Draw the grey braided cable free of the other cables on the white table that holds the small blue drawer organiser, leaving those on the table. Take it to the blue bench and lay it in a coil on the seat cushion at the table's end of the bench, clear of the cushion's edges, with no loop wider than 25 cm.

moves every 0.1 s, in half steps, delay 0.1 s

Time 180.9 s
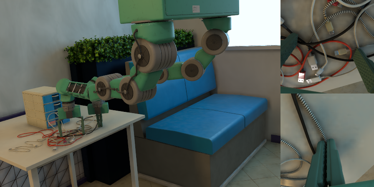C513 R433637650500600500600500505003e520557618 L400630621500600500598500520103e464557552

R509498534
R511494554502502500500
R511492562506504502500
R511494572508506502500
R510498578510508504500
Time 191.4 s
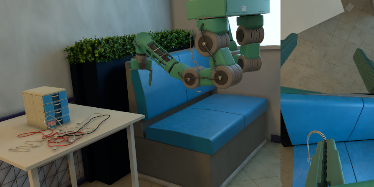C513 R609511817450551570561464570003e649561727 L497581675487599511597511521104e566564610

B500436500
B500440500
B500444500
B500449500
B499454500
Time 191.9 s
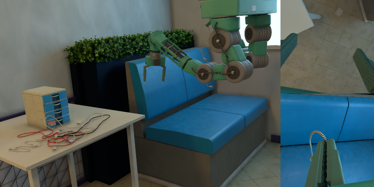C513 R630511843450551570561464570003e669561751 L519581701487599511597511521104e585564634

B499461500
B500467500
B500473500
B500480500
B500488500
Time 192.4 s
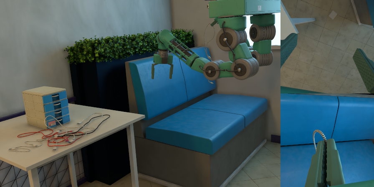C513 R639511854450551570561464570003e680561764 L528581711487599511597511521104e596564647

hold
hold
hold
hold
hold
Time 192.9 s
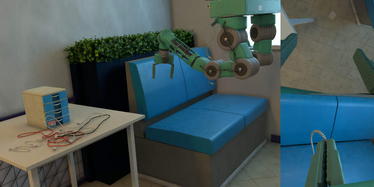C513 R640511854450551570561464570003e680561765 L528581712487599511597511521104e596564647

hold
hold
hold
hold
R500508500e500508500 L500508500e500508500
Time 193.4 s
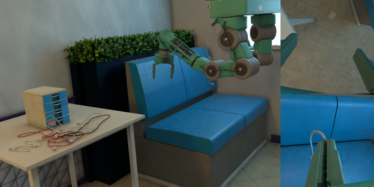C513 R640511854450551570561464570003e680561765 L528581712487599511597511521104e597564647

R500522500e500522500 L500522500e500522500
R500538500e500538500 L500540500e500538500
R500550500e500548498 L500550500e500548500
R500556500e500554496 L500556500e502554498
R500554500e500552498 L500554500e500552498
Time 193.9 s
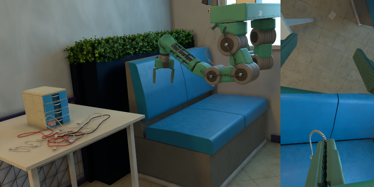C513 R640523854450551570561464570003e681571764 L528593712487599511597511521104e597574647

R500548500e500548500 L500548500e500548500
R500548500e500548500 L500548500e500548500
R500548500e500548500 L500550500e500550500
R500548500e500546500 L500548500e500548500
R500544500e500544502 L500542500e500544500
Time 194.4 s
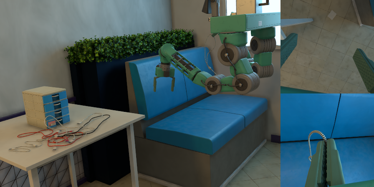C513 R640534854450551570561464570003e681584764 L528604712487599511597511521104e597587647

R500534500e500536504 L500532500e498536502
R500518500e498522506 L500520500e498524502
hold
hold
hold
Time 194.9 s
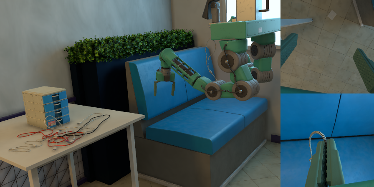C513 R640538855450551570561464570003e680589765 L528609712487599511597511521104e596592647

hold
hold
hold
hold
L500500500
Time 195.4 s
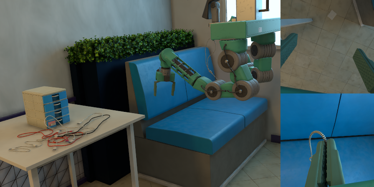C513 R640538854450551570561464570003e680589765 L528609712487599511597511521104e596592647

hold
R496512496496502500500
R486552488486506504500
R480590482476512506500
R486604486472516505500
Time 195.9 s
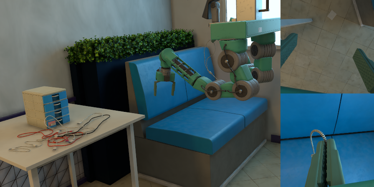C513 R637548853452556567565472570003e680593761 L529609712487599511597511521104e597592647

R496598492474516505500
R500592494474516507500
R494584486476514508500
R479576466478514506500
R465574445478516504500
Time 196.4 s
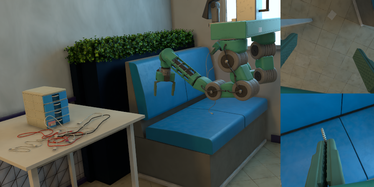C513 R635571848457567560576491565003e680602753 L529609712487599511597511521104e597592647

R451570429480516506500
R447566427480516506500
R447566435480518508500
R449564453478520508500
R454566481476524510500
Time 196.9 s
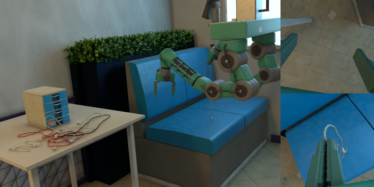C513 R621590831463576553586508550003e678609741 L529609712487599511597511521104e597592647

R454564509474530513500
R445564529474538519500
R435566541472546521500
R429564547470550523500
R433564549470552523500
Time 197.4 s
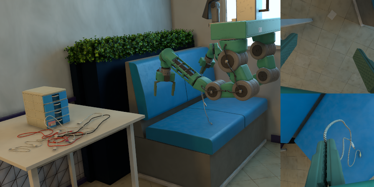C513 R608606839467583546595529515003e671610747 L529609712487599511597511521104e597592647

R443564547472552521500
R461564545474552519500
R485562548476548518500
R505562556476544516500
R521560572478542512500
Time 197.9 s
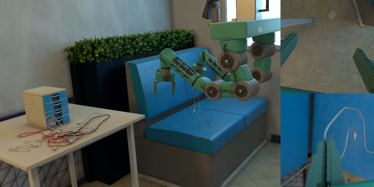C513 R600624853473589537582541461003e665608757 L528609712487599511597511521104e597592647

R528558585480542512500
R532558589482540510500
R532560579482540508500
R527560557482540508500
R525560533482540508500
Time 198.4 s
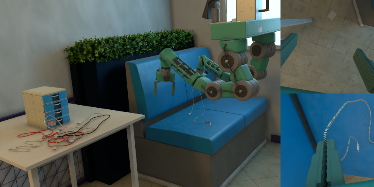C513 R607638870478593531562538431003e663603770 L529609712487599511597511521104e597592647

R536564505482540506500
R552568485482540506500
R573570469482542504500
R583568466482542502500
R581566464482542502500
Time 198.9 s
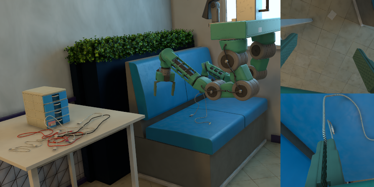C513 R624657866485596522527525407003e669608767 L529609712487599511597511521104e596592647

R569564465484542502500
R549562463484542500500
R531562453484542500500
R515562436486544500500
R504562418486544500500
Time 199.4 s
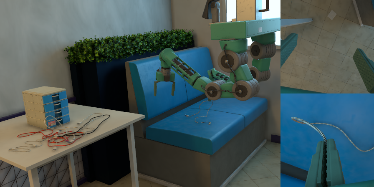C513 R633671855490599514492513401003e674616758 L528609712487599511597511521104e596592647

R494560408486544498500
R488558410488542498500
R482556422488540498500
R473554435488540498500
R461552449490538496500
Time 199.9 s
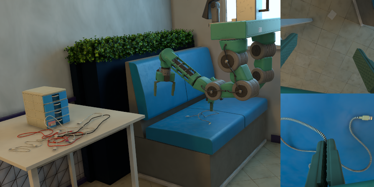C513 R629687832497600505453503412003e676622746 L529609712487599511597511521104e596592647

R447552461490536496500
R431550473492536498500
R416550482494534498500
R406548490498532498500
R408540496500528500500
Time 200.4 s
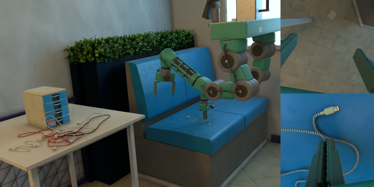C513 R611699827501600500431500428003e666620752 L529609712487599511597511521104e597592647

R444522499500518502500
hold
hold
hold
hold
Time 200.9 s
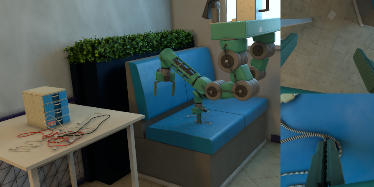C513 R605702826500600500425500434003e662618755 L529609712487599511597511521104e597592647

hold
hold
hold
hold
hold
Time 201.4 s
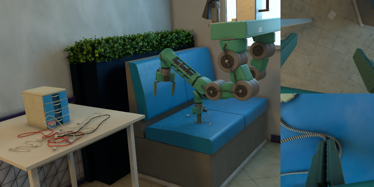C513 R604702827500600500425500434003e662618755 L529609712487599511597511521104e597592647

hold
hold
hold
hold
R498460502514472496500
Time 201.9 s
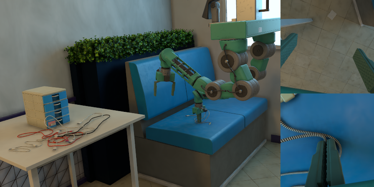C513 R604702827500600500425500434003e662618755 L529609712487599511597511521104e597592647

R496422502528444491500
R494404498528434487500
R498414496520436484500
R496418504516438486500
R498430504510440486500
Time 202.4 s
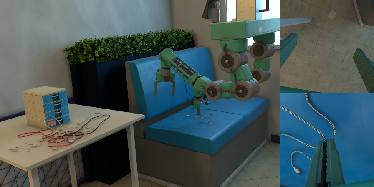C513 R603681827503598521469521407003e666620745 L528609712487599511597511521104e596592647

R500448502504442486500
R502462498500446486500
R516476490492446490500
R538484481484442494500
R569492467472442501500
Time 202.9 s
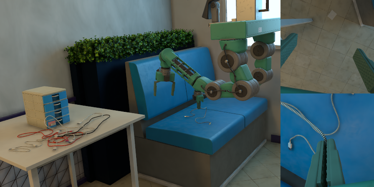C513 R608672824500598517526517405003e669620743 L528609712487599511597511521104e596592647

R587492458464442507500
R591494454460448511500
R581496458464458513500
R551498471474474511500
R520504482484488508500
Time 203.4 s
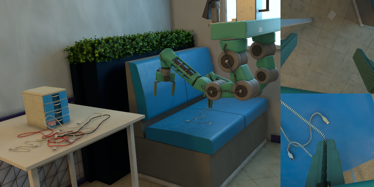C513 R626671815489599489557497418003e679620740 L529609712487599511597511521104e596592647

R498518488488498504500
R486534486492506504500
R478550480494512504500
R471562473496518502500
R461574467496524502500
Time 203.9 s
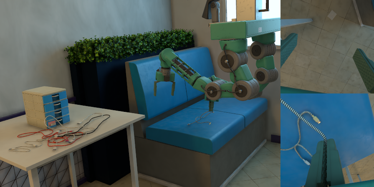C513 R622682810485597483550492414003e679622740 L529609712487599511597511521104e596592647

R451584465496532502500
R443594463496542502500
R439596465496548500500
R458562477498534502500
hold
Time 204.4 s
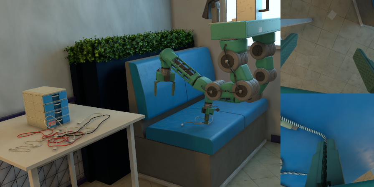C513 R610702802480597484522489403003e678626737 L528609712487599511597511521104e597592647

hold
R502500502
hold
R498500498500500500521
hold
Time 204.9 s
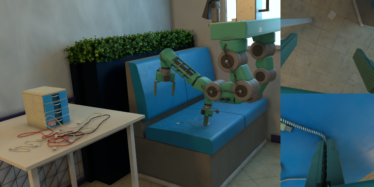C513 R609702802479597485521489403003e678626736 L528609712487599511597511521104e597592647

hold
R502498502
hold
hold
hold
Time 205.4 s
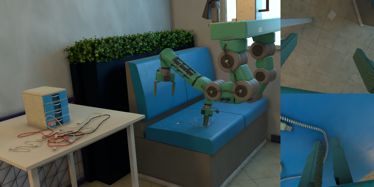C513 R610701802479597485521489403024e678626736 L528609712487599511597511521104e597592647

R500482498
R500454500
R496432502502490500500
R492424504504474500500
R486440504508450498500
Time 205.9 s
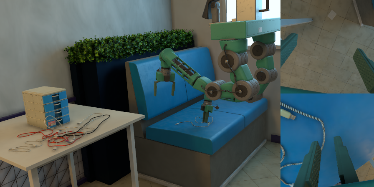C513 R609690802480597485529491405024e678625736 L529609712487599511597511521104e596592647

R480472508510426500500
R476496508512410500500
R476504510514408500500
R476504510514406500500
R476506510514406500500
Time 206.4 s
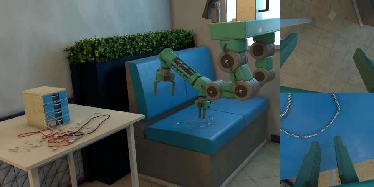C513 R603687804492599485586499449024e671621743 L528609712487599511597511521104e597592647

R476502512514406500500
R474502513514406500500
R474502513514408502500
R474504513514408502500
R476504512514416500500
